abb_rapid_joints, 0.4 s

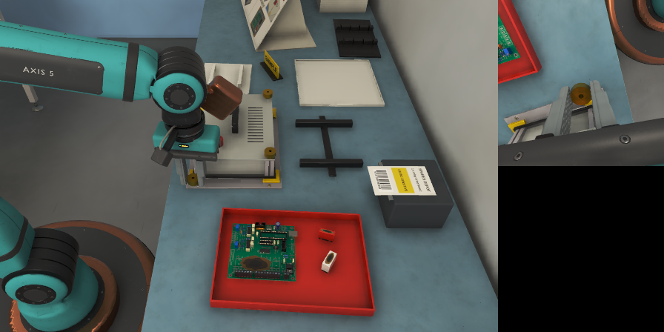R joints -14 -22 128 0 74 -75, 409 89 71, 0 0 -100, -100 2 0, 23. Camera 582 -466 671, -8 70 -70, 99 11 0
MoveAbsJ [-14.2,-22.1,128.3,0.1,73.6,-74.8], vmax, fine, tool0;
g_MoveTo 23.5;

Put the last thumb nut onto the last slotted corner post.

MoveAbsJ [-20.6,-21.7,124.2,-0.1,77.6,-123.4], vmax, fine, tool0;
g_MoveTo 0.0;
